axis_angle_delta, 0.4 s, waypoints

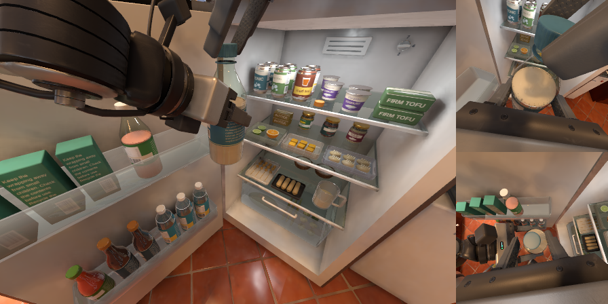R 395 -49 196, 37 40 -84, 74 -67 0, 52. L 398 -50 89, 60 -60 -53, -71 -71 0, 69. Camera 127 -13 202, 80 -12 -59, -14 -99 0

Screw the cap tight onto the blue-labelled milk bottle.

right position: 0.1 0.1 -0.1; rotation: -0.73 0.61 0.30 17.8
left position: 0.0 0.1 0.1; rotation: -0.58 -0.38 0.72 0.3; gripper: 5.6
